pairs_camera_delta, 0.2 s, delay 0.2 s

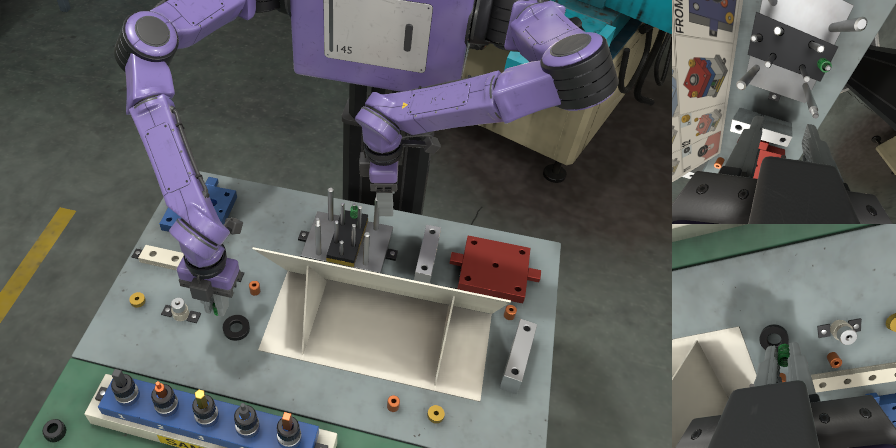R -218 148 1251, -1 65 76, -97 -20 17, 14. L 99 -48 1347, 9 65 76, 10 -76 64, 48. Base. Camera 1975, 0 -64 -77

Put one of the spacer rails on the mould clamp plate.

R: position x=+55 y=-105 z=+26 rotation rx=+0.7 ry=+0.2 rz=-0.1 grip=-14 | L: position x=+23 y=+12 z=-3 rotation rx=+0.0 ry=+13.2 rz=+17.0 | base forward=+0 left=+0 turn_left=+0.0
